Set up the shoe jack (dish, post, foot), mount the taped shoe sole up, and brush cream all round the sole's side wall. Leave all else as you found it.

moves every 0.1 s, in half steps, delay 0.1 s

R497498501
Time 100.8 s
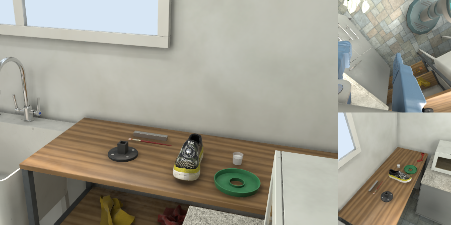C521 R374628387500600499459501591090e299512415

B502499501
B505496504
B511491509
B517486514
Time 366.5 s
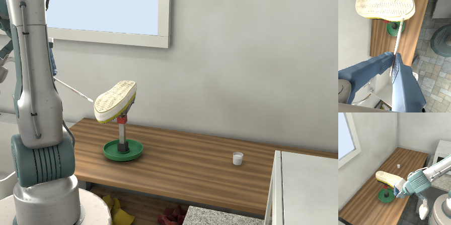C521 R400585538529586542465551421004e426500433

hold
hold
hold
hold
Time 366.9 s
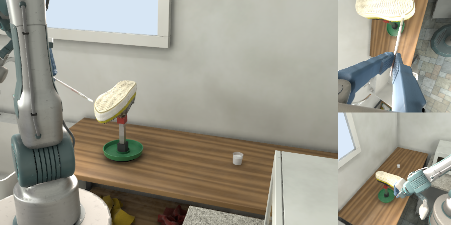C521 R400585538529586542465551421004e426500433

hold
hold
hold
hold
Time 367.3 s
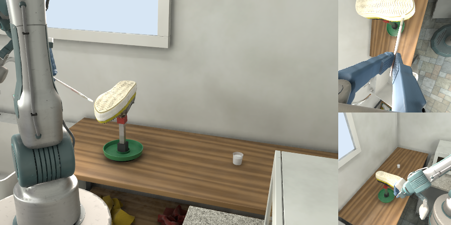C521 R400585538529586542465551421004e426500433

hold
hold
hold
hold
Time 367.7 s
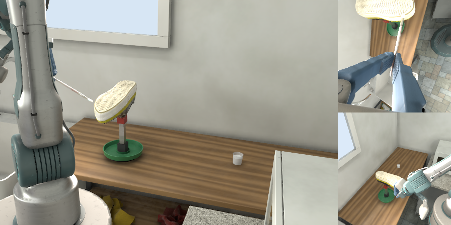C521 R400585538529586542465551421004e426500433

hold
hold
hold
hold
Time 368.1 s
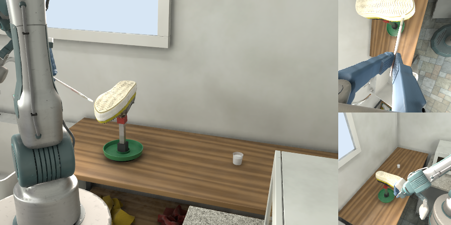C521 R400585538529586542465551421004e426500433

hold
hold
hold
hold
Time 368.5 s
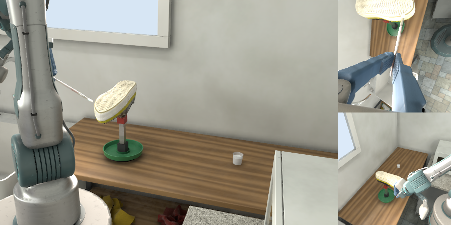C521 R400585538529586542465551421004e426500433

hold
hold
hold
hold
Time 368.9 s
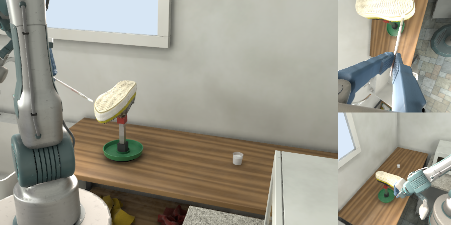C521 R400585538529586542465551421004e426500433

hold
hold
hold
hold
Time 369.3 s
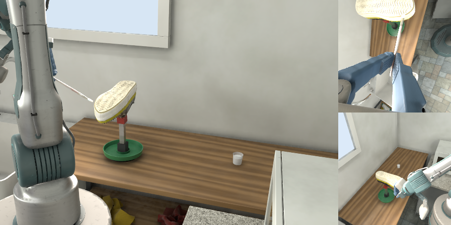C521 R400585538529586542465551421004e426500433

hold
hold
hold
hold
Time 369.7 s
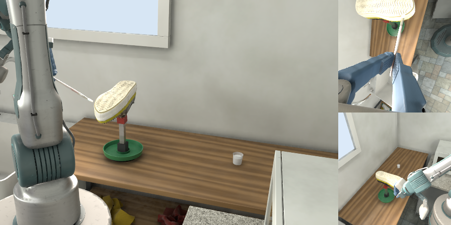C521 R400585538529586542465551421004e426500433

hold
hold
hold
hold
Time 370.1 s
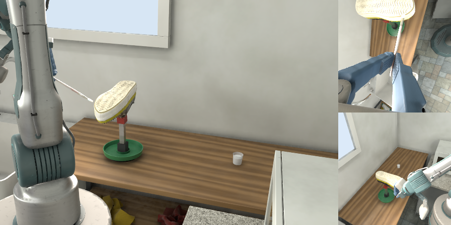C521 R400585538529586542465551421004e426500433

hold
hold
hold
hold
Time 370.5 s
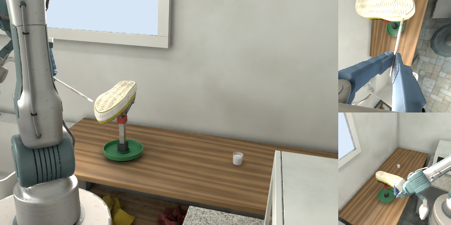C521 R400585538529586542465551421004e426500433

hold
hold
hold
hold
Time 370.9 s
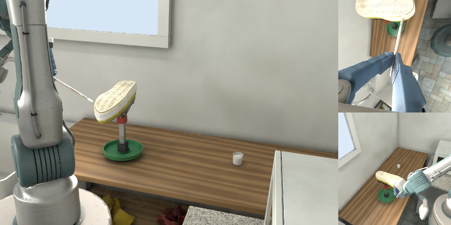C521 R400585538529586542465551421004e426500433

hold
hold
hold
hold
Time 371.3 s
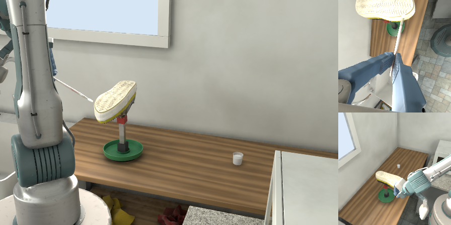C521 R400585538529586542465551421004e426500433

hold
hold
hold
hold
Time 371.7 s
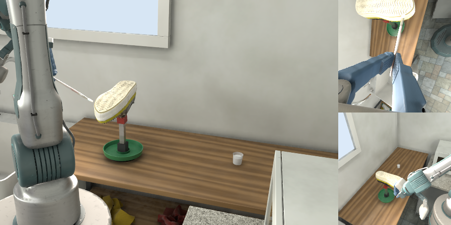C521 R400585538529586542465551421004e426500433

hold
hold
hold
hold
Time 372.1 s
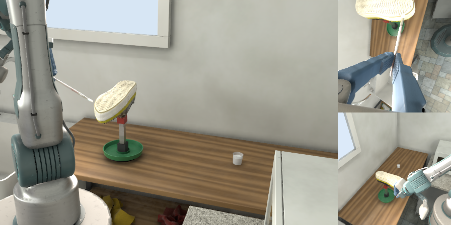C521 R400585538529586542465551421004e426500433

hold
hold
hold
hold
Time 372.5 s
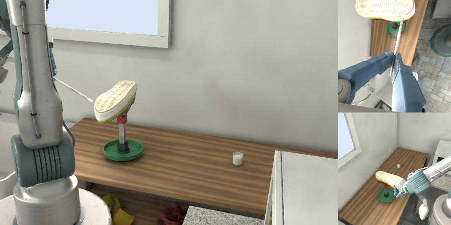C521 R400585538529586542465551421004e426500433

hold
hold
hold
hold
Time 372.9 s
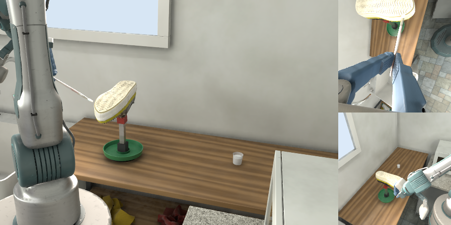C521 R400585538529586542465551421004e426500433

hold
hold
hold
hold
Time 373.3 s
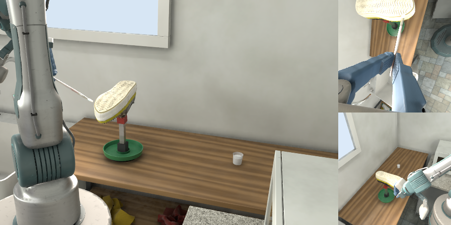C521 R400585538529586542465551421004e426500433

hold
hold
hold
hold
